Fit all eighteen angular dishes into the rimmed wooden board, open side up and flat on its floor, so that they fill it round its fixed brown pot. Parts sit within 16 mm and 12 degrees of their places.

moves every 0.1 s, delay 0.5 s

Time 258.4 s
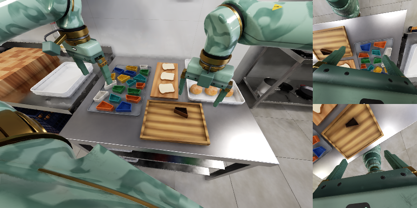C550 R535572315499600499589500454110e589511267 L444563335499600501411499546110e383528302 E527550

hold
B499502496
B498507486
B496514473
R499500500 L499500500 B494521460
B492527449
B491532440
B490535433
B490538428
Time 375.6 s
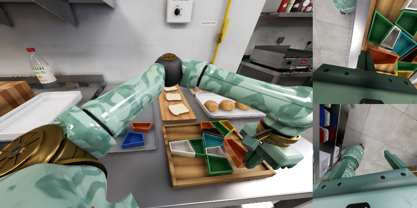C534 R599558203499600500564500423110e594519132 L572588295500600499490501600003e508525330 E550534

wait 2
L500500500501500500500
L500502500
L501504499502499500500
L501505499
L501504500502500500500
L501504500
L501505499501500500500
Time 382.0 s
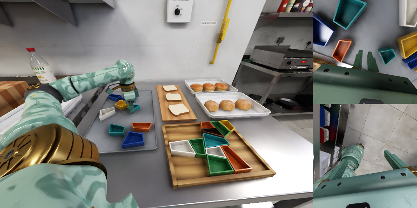C534 R599558203499600500564500423110e594519132 L460591371501600500468500595015e404549327 E550534

L459502514500498501500
L474503509
L488505504
L495505502
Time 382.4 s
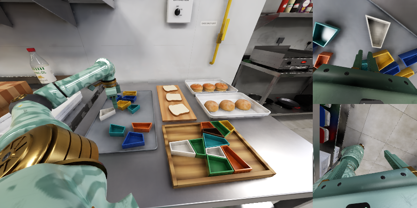C534 R599558203499600500564500423110e594519132 L435592381501600500464500593015e399554321 E550534

hold
hold
hold
hold
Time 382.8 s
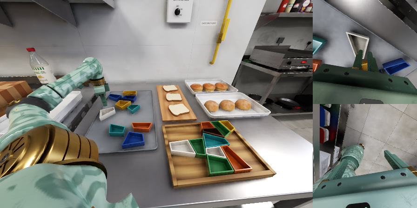C534 R599558203499600500564500423110e594519132 L423593385501600499462501593015e398555319 E550534

L500505499
L500510499500499501500
L499515499e500507498
L499517500e500510497
L500516500501500500500
L500513499
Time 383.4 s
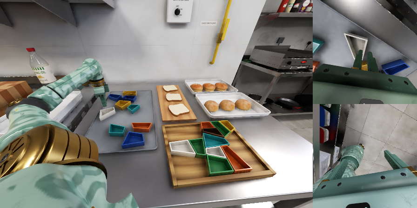C534 R599558203499600500564500423110e594519132 L423594386500600500462500593015e398555319 E550534

L500507500
L500503500
L500501500
L500500500500500500485
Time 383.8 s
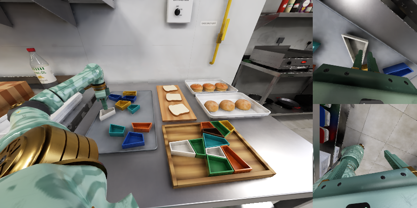C534 R599558203499600500564500423110e594519132 L422601385499600500461500592015e398558318 E550534

hold
hold
hold
L500499499
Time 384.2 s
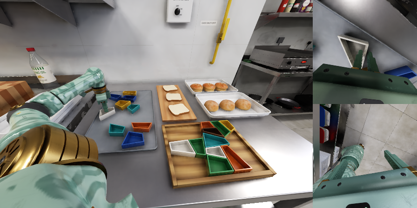C534 R599558203499600500564500423110e594519132 L422604385499600500461499592015e398558318 E550534

L500494499
L500487499
L503475498
L509466497
L522467491e503490506
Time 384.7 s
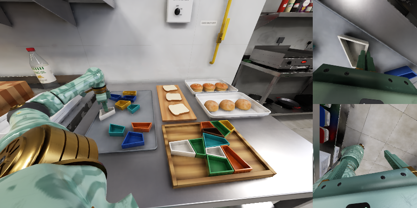C534 R599558203499600500564500423110e594519132 L422604385499600500461500592003e398558318 E550534

L536475485499501500500
L549485481499506500500
L558494478499512500500
L562498477499522499500e514493516
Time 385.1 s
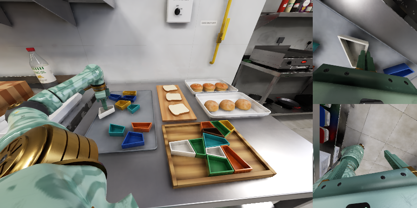C534 R599558203499600500564500423110e594519132 L424596385499600501461499592003e397555319 E550534

L562499476499532499500e517494519
L561499476499538499500
L561500475499541499500
L561499475500542499500
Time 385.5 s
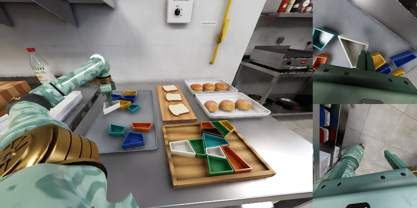C534 R599558203499600500564500423110e594519132 L441587378498600501467499594003e400550323 E550534

L561499476500542499500
L561499476499541499500
L561500476499541499500e546480524
L562500476500542499500e549481520
